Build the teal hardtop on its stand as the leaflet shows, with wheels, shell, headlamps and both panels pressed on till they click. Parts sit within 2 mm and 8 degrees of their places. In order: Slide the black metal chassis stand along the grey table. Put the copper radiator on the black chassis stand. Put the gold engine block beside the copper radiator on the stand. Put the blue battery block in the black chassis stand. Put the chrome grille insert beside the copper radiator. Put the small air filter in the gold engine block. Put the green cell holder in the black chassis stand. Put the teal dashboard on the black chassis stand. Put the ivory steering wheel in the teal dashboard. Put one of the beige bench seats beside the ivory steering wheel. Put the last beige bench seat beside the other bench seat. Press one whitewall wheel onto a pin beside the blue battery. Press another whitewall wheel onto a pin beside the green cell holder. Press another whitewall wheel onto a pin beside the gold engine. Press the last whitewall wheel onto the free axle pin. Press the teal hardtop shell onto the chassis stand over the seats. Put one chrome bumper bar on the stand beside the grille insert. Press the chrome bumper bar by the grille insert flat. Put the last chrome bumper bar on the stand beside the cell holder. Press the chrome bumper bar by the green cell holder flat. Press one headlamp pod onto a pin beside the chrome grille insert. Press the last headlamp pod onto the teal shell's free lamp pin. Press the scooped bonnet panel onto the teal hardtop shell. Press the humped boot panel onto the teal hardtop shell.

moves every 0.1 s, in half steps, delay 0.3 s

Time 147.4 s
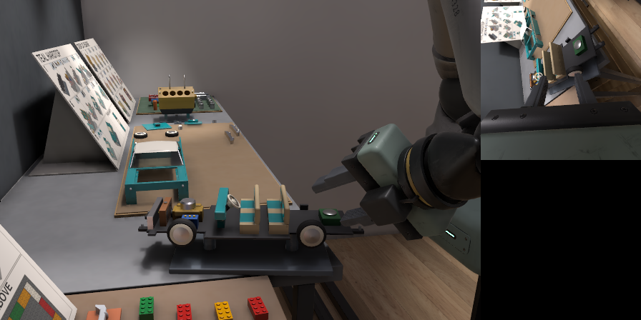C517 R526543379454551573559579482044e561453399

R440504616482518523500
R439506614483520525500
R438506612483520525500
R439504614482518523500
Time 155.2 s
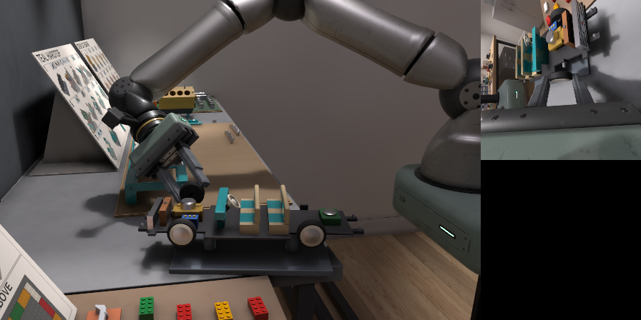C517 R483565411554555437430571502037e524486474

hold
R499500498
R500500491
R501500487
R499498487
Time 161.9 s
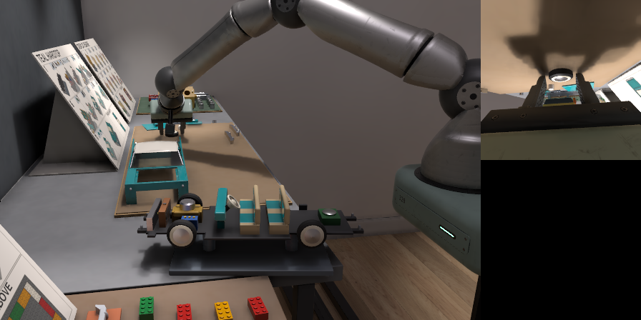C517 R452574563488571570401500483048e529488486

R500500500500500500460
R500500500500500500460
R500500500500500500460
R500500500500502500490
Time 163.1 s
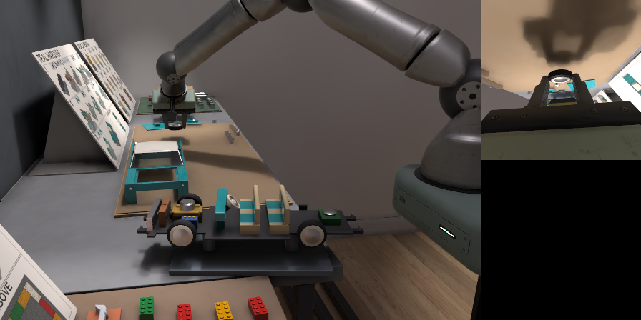C517 R458567551493580560401500488038e535476485

R563484376459516487500
R563484376461516486500
R563486374460516485500
R563484374462518484500
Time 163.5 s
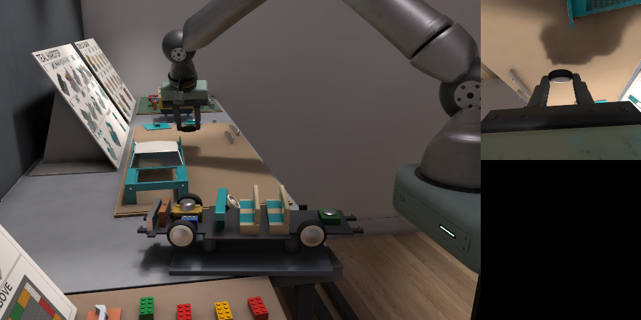C517 R471562524505593535400506498038e545464482

R563484374462518484500
R563484374461516482500
R563484374461516482500
R562486372463516481500e524486500
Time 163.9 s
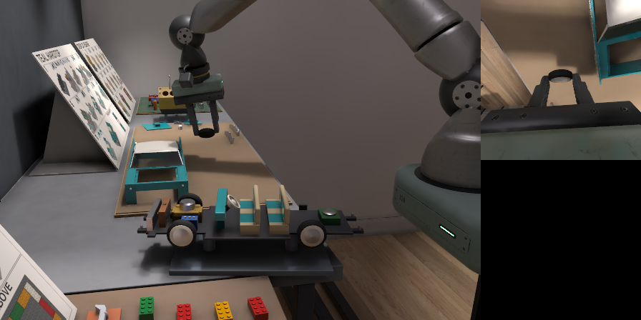C517 R485559496518598507402517507038e552456480

R565484373464516479500
R563484374464516479500
R561482375464516479500
R563484374464516477500
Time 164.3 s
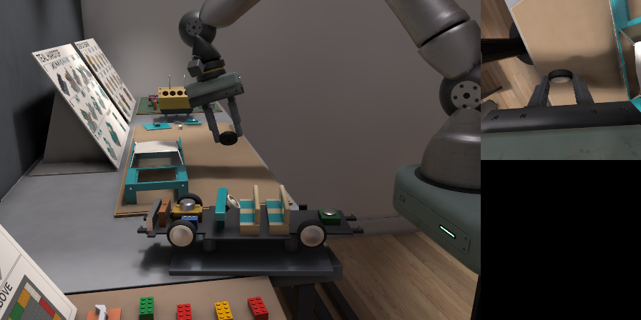C517 R499556469531593478406533511038e557452479

R561486375465514476500
R562488377467514475500
R558502378467512475500
R551520383468512477500
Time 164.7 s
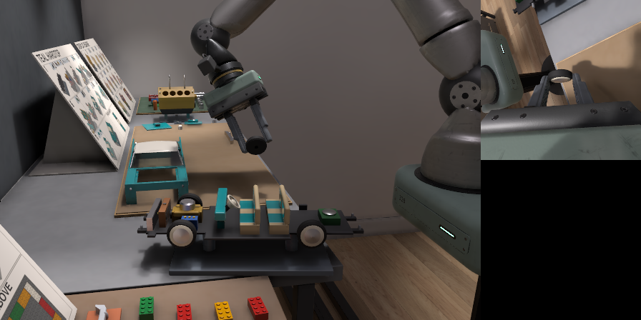C517 R514552438542575450416553510038e559450477

R540536402473510479500
R526546430479508483500
R513550455486506489500
R506544473493504494500
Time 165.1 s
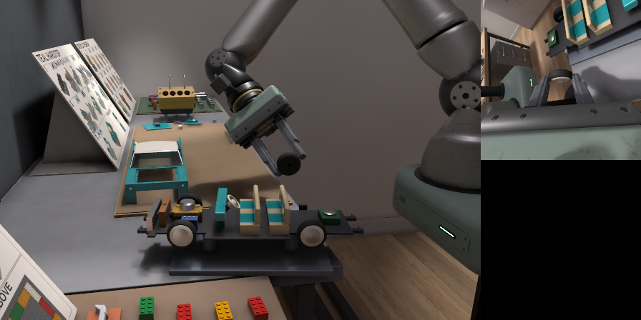C517 R524556416548557434426567504038e552456480

R502530484
R499514494
hold
hold
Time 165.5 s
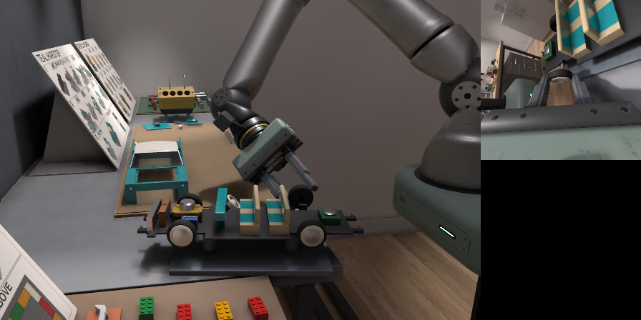C517 R525565409549550428430571501038e544466484

R500500496
R500502489500498500500
R501502487
R500500489
R500500491
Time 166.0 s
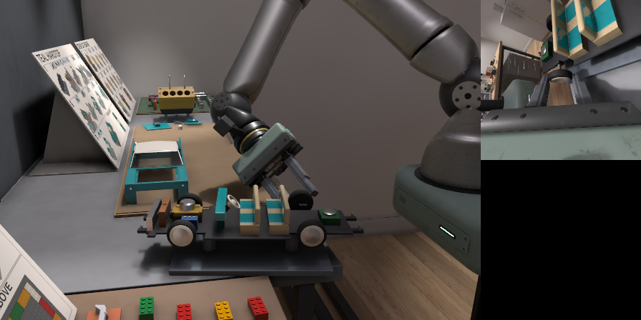C517 R525565408549550429429571501038e543466483

R500500489
R500500485
R500502480
R501502482
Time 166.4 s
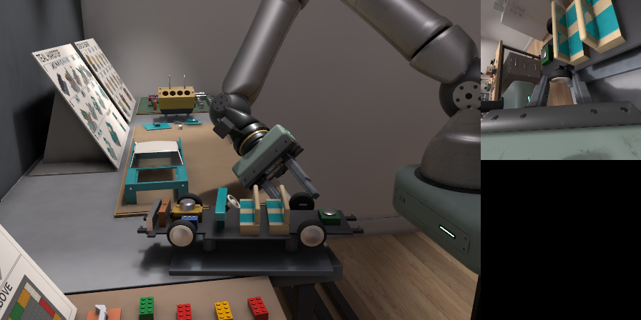C517 R525566406550550429430571501038e542466482

hold
R499502494
R498502496
hold
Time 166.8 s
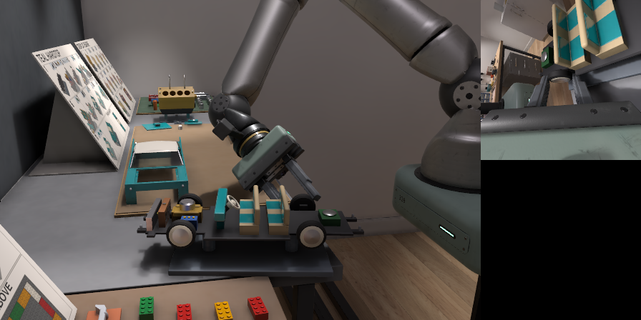C517 R525565404550550429430571501038e541466481

hold
R500500500500500500500
hold
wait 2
R500500500500500500536
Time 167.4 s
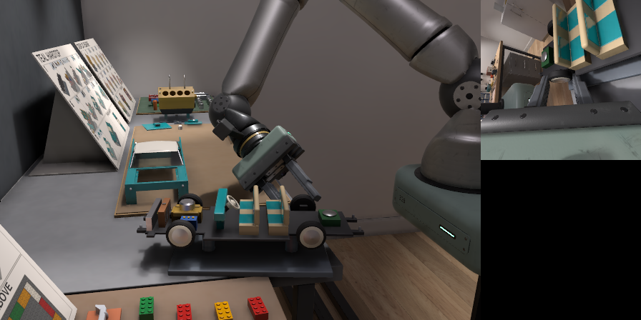C517 R525565404550550429430571501038e542466481

hold
hold
hold
R495496504
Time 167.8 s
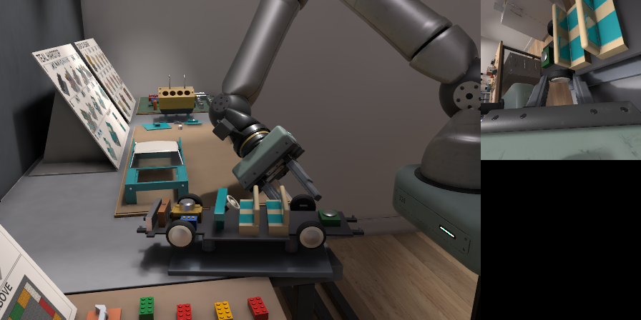C517 R525565404550550429430571501071e542466481

R488488516
R475478533499500503500
R464468547503500507500
R450466559508496514500
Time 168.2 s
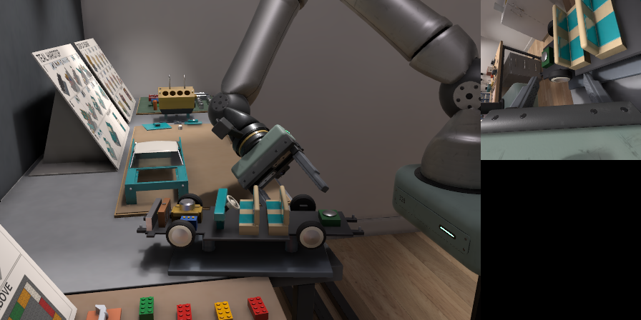C517 R524564406550550429430571501074e542466482

R430470574516492526500
R413474586523488533500
R409478590527484536500
R404482590528484538500
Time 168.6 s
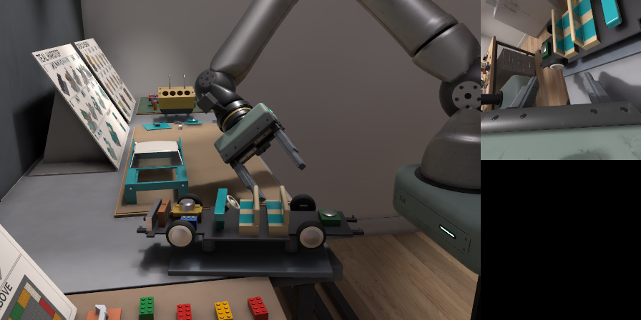C517 R513557419545560434422562503074e548460481

R403484593529482537500
R403486593531480536500
R401486594531480536500
R401486594532480534500
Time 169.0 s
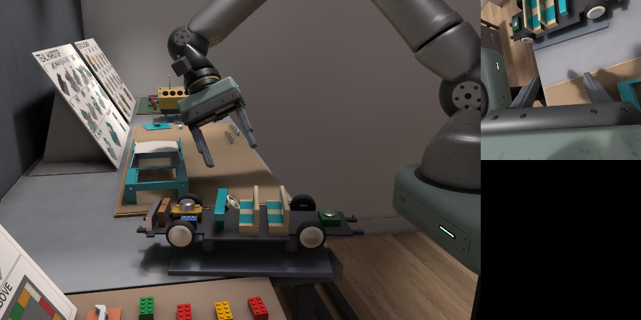C517 R492553440532583454407537503074e550457477

R401490594533478531500
R405498588533478529500
R421510574530482524500
R441522554523486518500
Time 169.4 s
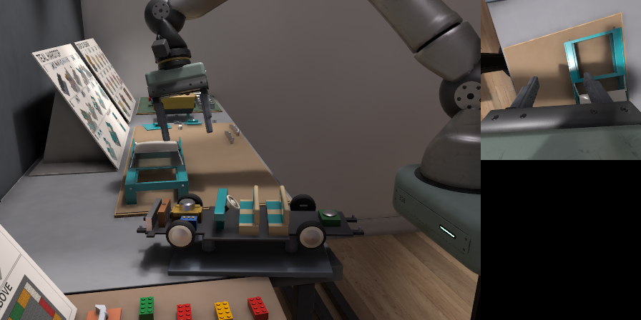C517 R470549461514597480401513494074e546459475

R464532531516490512500
R483532516510494509500
R492518506
R498506501
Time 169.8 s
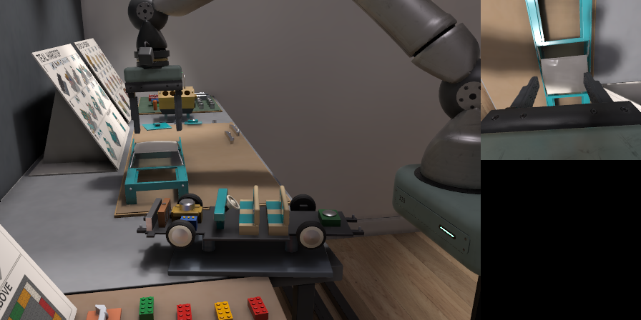C517 R457553473502600498401501484074e541463474

hold
hold
R500500500500500500531
hold
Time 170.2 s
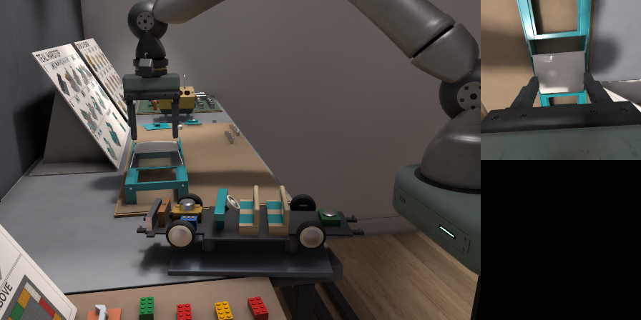C517 R456555474500600500401500483074e541463474

hold
hold
R500504500
R502516499
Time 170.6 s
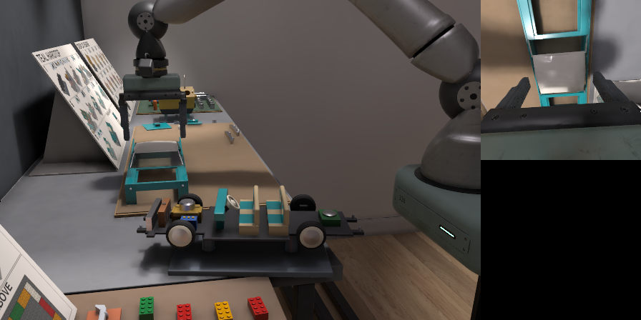C517 R456555474500600500401500483105e541463474

R502526499
R502526499
R502522499
R500516500
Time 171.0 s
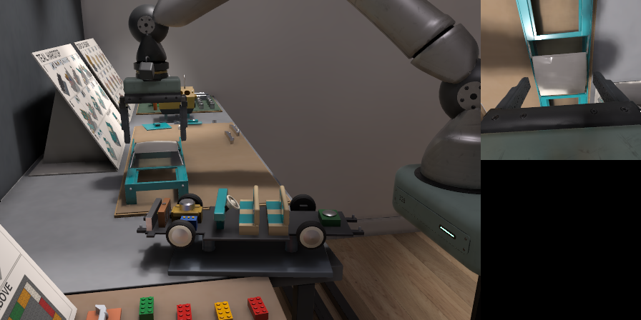C517 R457559474500600500401500483105e540464474

R498512501
hold
hold
hold
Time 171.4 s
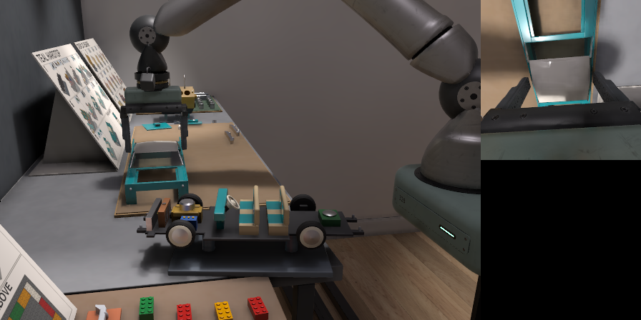C517 R457562474500600500401500483105e539465475

R502500499500500500460
R502500499500500500460
R500500500500500500460
R498500501500500500490
R500492500500502500490
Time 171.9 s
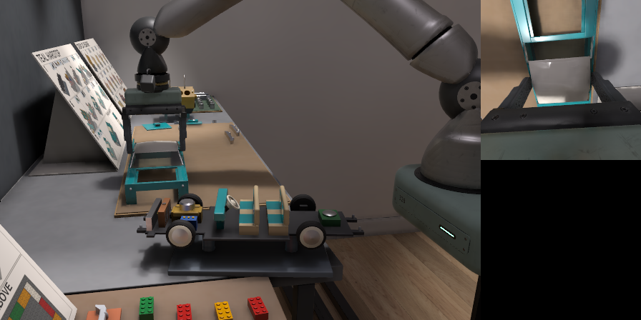C517 R457563474500600500401500483091e539465475

R501472497500502500490
R506454489500508500500
R519442470500524500500
R535440445500540500500
R549442422500552500500
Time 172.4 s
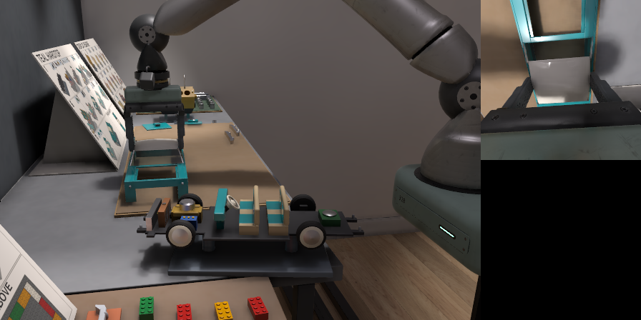C517 R457559474500600500401500485091e541463473

R557448405500558500500
R562454398499562498500
R565458395499562498500
R565462395499560498500
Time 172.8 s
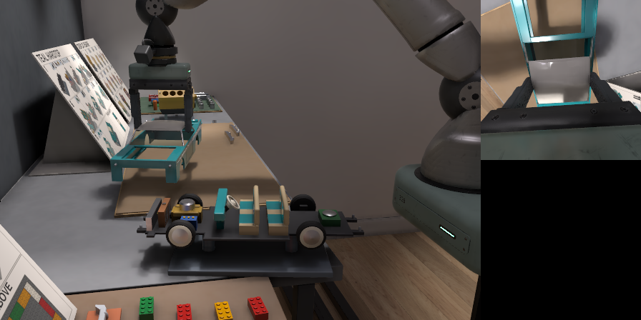C517 R465546460499600500402499518091e550450462

R565462395500560500500
R563462394500562500500
R564460393499562498500
R565462395499560498500
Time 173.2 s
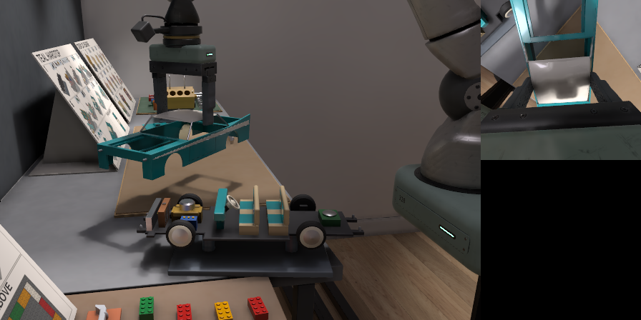C517 R480537437500600500421500561091e563441449

R565468395500560500500
R563482394498560501500
R557500405498556501500
R545526428499546498500
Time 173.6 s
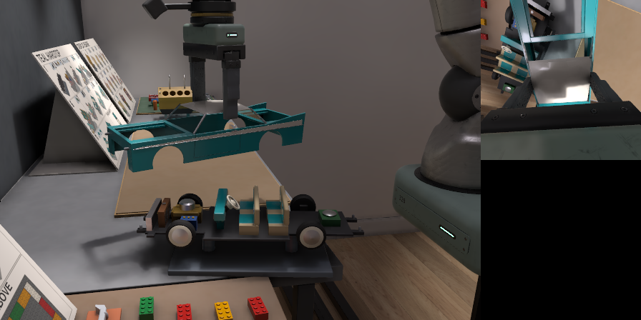C517 R496528410500600501464499593091e574436440

R529542452499534498500
R514544477500520500500
R505534491498510501500
R501518497
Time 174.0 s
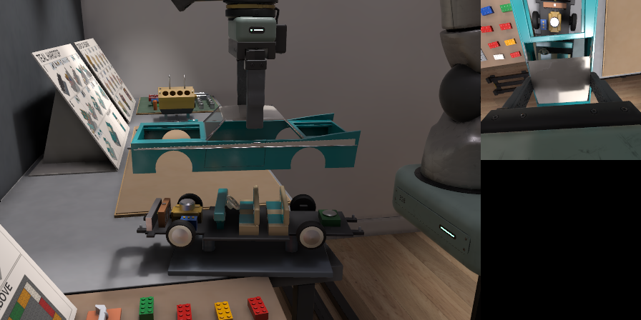C517 R505532394500600500496500600091e576436435

R500504500500500500500
hold
hold
R501518502
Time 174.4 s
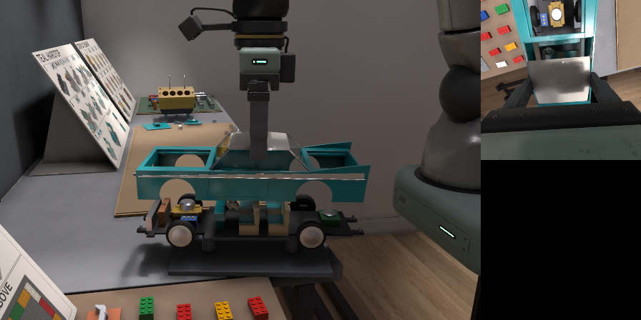C517 R506538392500600500504500600091e574436434

R501536502500498500500e480506504
R501540502
R501534502
R502528499
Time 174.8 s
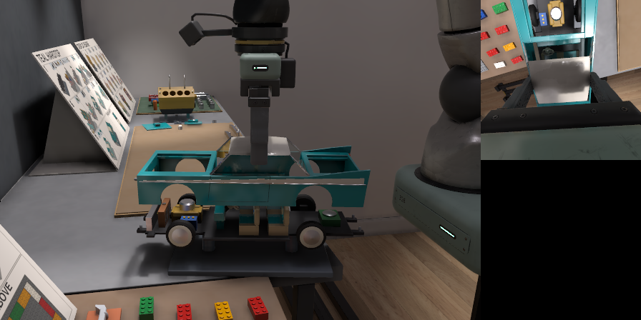C517 R506542392500600500503500600091e572437435

R500522500
R500516500
R500512500
R500510500
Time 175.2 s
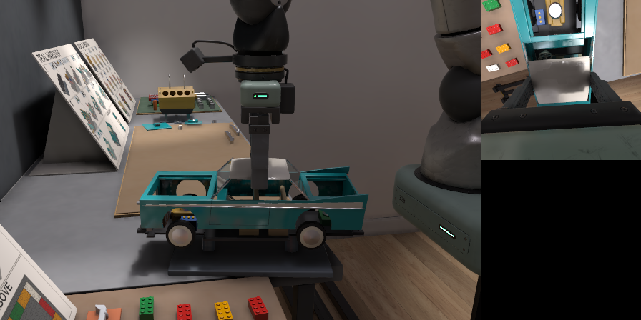C517 R507549393500600500503500600091e568438434

R500510500
R500512500
R501514502
R501516502
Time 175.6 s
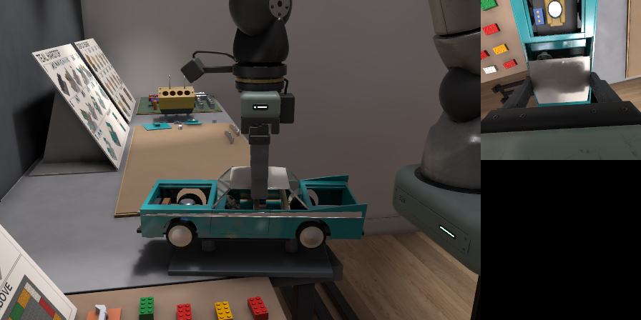C517 R506551392500600500503500600091e567439434

R501522502
R501524502
R503526501
hold
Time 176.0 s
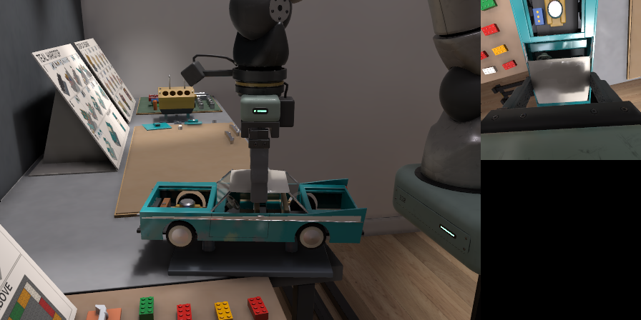C517 R506552392500600500503500600091e566439434

hold
R503518501
R503508501
R503504501
R503500501
hold
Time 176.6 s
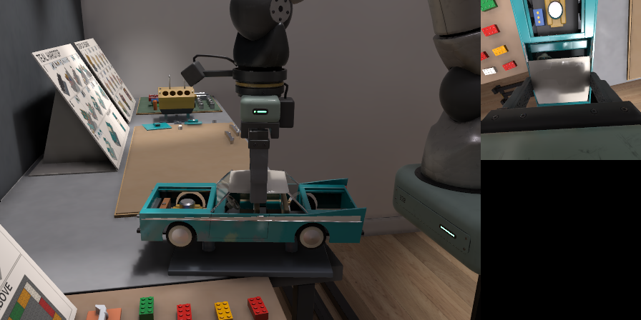C517 R506552392499600500503500600091e566439434

hold
R503500501501500497510
R503500501501500497506
R501500502500500500500
hold
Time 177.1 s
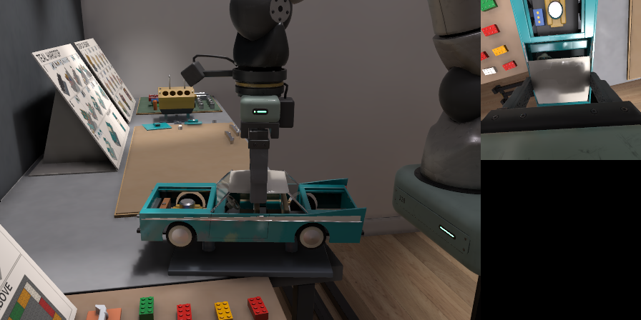C517 R507552393500600500502500600101e566439434

R500488500
R499468498
R499450512502496499500
R497442532504488500500
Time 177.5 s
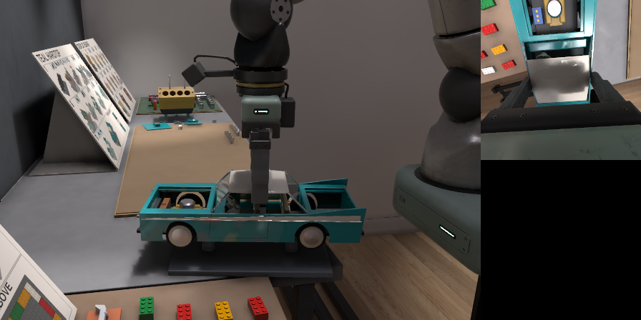C517 R507551393500600500502500600097e567439434

R495452563506478499500
R492476602509468500500
R489500625511462500500
R490514631513460499500
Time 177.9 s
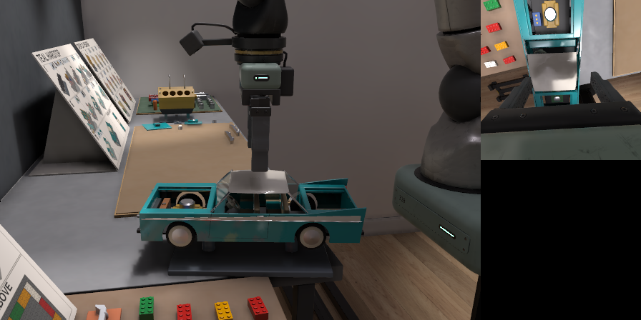C517 R506540400500600503493497600097e575436437

R487520630514460498500
R489520629514460498500
R489522629514460496500
R489522629514460496500
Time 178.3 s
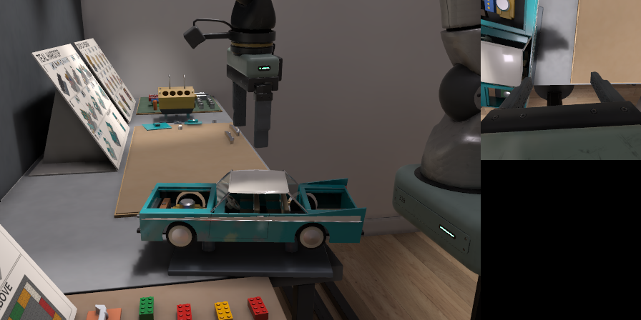C517 R504542428498599511464489593097e578435442

R487522630515460494500
R489522629515460494500
R489522629515462494500
R489520629515462494500
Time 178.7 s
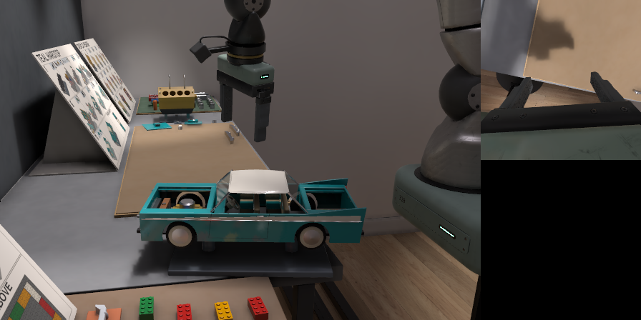C517 R501547457497598520437482575097e576435447

R487522630514460492500e474516546
R487522630516460491500e472518551
R489522629516462491500
R486520628515462489500
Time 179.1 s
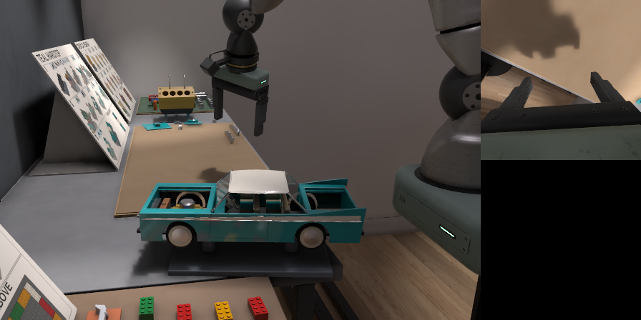C517 R499551486495596529416480551097e571438456

R487522630516462486500
R487522630516464486500
R486522628514464487500
R485522625514464487500
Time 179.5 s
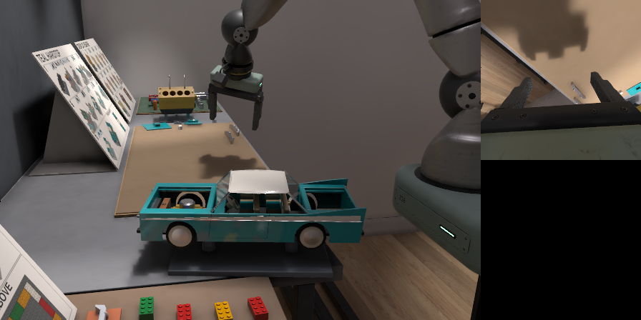C517 R497556515494592538404485522097e564443467

R487522610515468489500
R490522592513474490500
R493522569509480492500
R492524547507486495500
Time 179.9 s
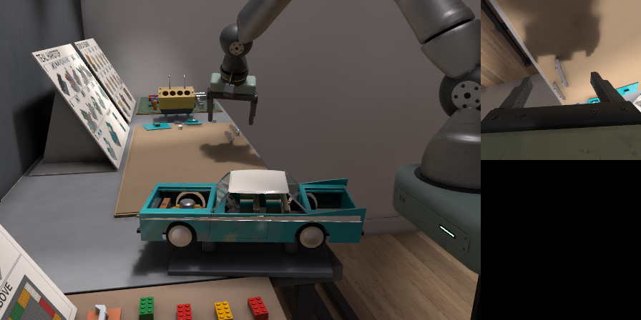C517 R495562545493588546400496493097e559451480

R494518527505492498500
R498508510
hold
R500500500
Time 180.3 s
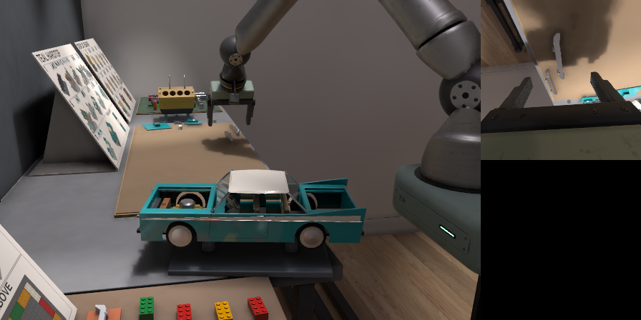C517 R494566554492587549401500484097e556457486

hold
R500506500500500500460
R502518499500500500460
R501526497500500500460
R499526498500500500465
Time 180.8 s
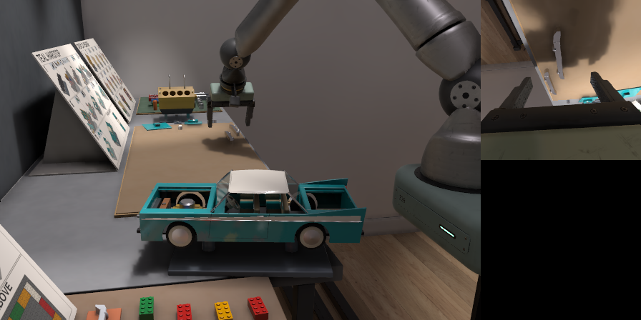C517 R494566554492586549401500483091e555457486

R500522500
R501516502
R500508500
hold
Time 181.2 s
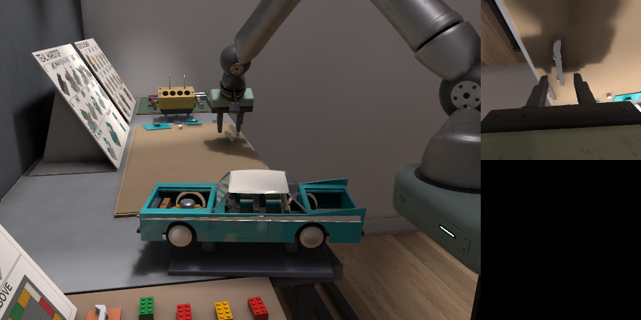C517 R494572554492587549401500483022e553459486

hold
R500500500500500500478
hold
hold
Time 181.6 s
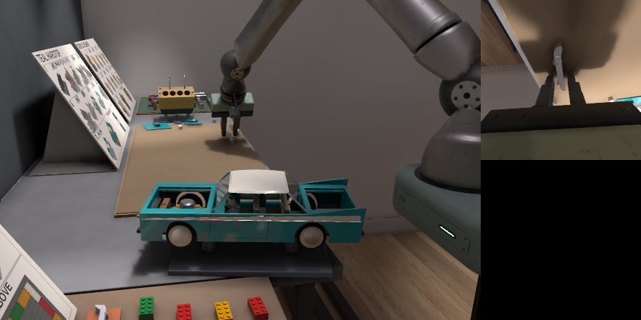C517 R494573554492587549401500484022e552460487

hold
R499498498
R499484494498504501500
R497468484495510504500
R490464458491524508500
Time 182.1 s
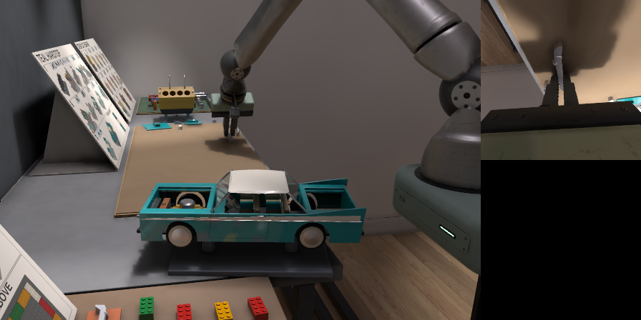C517 R494573554492587549401500484008e552460486

R485470430483540512500
R477474403479554516500
R474476387477566517500
R471480379475570513500
